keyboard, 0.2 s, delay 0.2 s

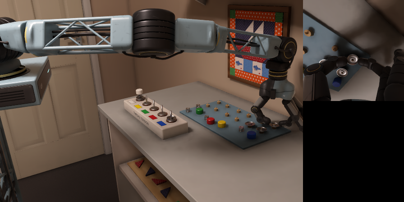R 404 517 1055, 0 100 0, 85 0 -53, 26, tips 0 -28 157, 30 118 163, 0 21 159, -30 111 168. Base. Camera 541, -3 35 94, 100 8 0

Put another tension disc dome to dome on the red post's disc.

> a1 r15 w1 x15 index 0 -3 2 ring 0 -1 0
